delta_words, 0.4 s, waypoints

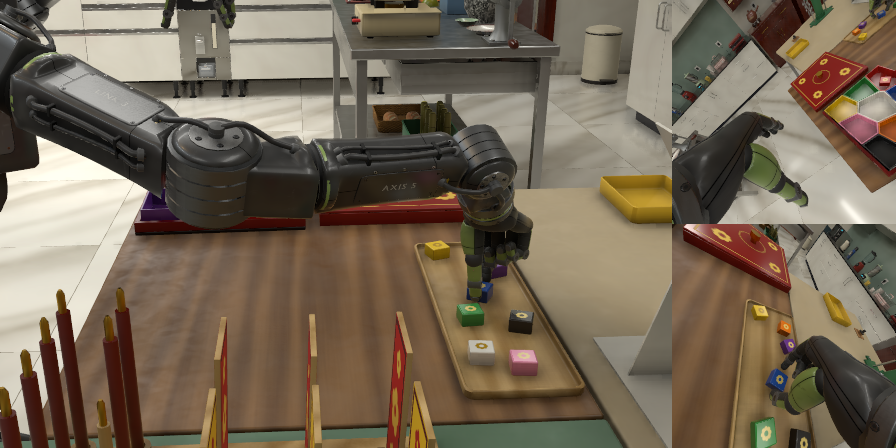R 185 468 972, 0 100 0, 41 0 91, 21, tips 15 22 125, 16 73 125, 6 43 74, -10 40 66, -21 39 59. L -263 220 1588, 0 100 1, -100 0 4, 96, tips 15 12 123, 21 -106 124, 4 -106 125, -13 -107 122, -28 -104 102. Base. Camera 495, 0 37 93, 100 1 0

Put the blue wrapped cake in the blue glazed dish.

R down 7 tipaway 0 close 10t500508500i499495500m500500500r500500500l500500500 L right 0 B500500500
